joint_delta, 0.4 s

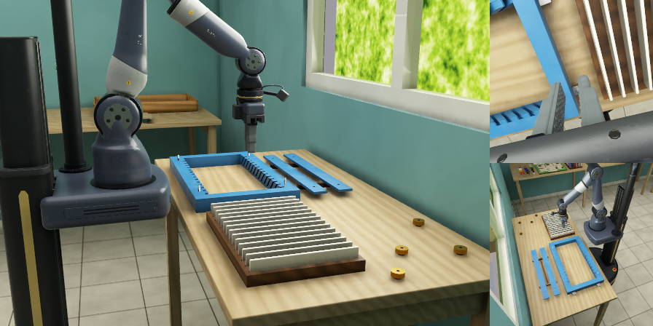R joints 6 18 110 0 52 -4, 389 -32 155, 0 1 -100, -4 -100 -1, 18. Torso joints 524. Base. Camera 4 -1312 448, 27 93 -24, 96 -28 0

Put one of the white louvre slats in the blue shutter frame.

R550587538495374434500 B500500500
